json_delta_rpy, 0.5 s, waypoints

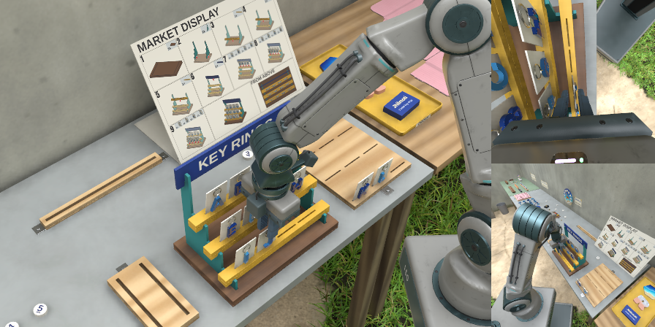R 447 -119 915, 2 -4 -100, -64 77 -4, 18. Base. Camera 516 672 1895, -2 -70 -71, -100 3 0

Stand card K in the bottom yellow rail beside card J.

{"arm": {"position": {"x": -69.4, "y": -49.0, "z": 29.5}, "rotation": {"roll": -0.1, "pitch": -0.1, "yaw": 0.0}}, "base": {"forward": -0.1, "left": 0.0, "turn_left": 0.0}}
